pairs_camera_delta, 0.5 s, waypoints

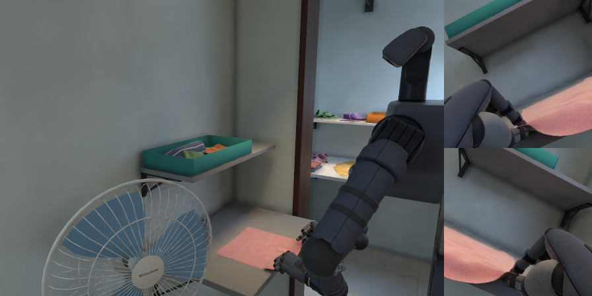R 321 377 1320, -77 54 33, -50 -84 20, 0, tips 15 40 126, 16 52 126, 6 45 63, -10 43 56, -22 41 51. L 195 417 1132, -51 45 73, 54 83 -14, 0, tips 14 -41 125, 16 -53 126, 6 -45 63, -10 -42 56, -22 -42 51. Base. Camera 1419, 0 -98 -21

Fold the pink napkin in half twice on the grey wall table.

R: position x=-10 y=-21 z=+4 rotation rx=-1.5 ry=+0.4 rz=-4.2 thumb thumb_x=+1 thumb_y=+15 thumb_z=-5 index index_x=+2 index_y=-13 index_z=-5 middle middle_x=+0 middle_y=+0 middle_z=+0 ring ring_x=+0 ring_y=+0 ring_z=+0 little little_x=+0 little_y=+0 little_z=+1 | L: position x=-11 y=-22 z=+2 rotation rx=-2.7 ry=+1.5 rz=-2.8 thumb thumb_x=+2 thumb_y=-14 thumb_z=-5 index index_x=+2 index_y=+13 index_z=-5 middle middle_x=+0 middle_y=+1 middle_z=+1 ring ring_x=+0 ring_y=-1 ring_z=+0 little little_x=+0 little_y=+0 little_z=+0 | base forward=+0 left=+0 turn_left=+0.0
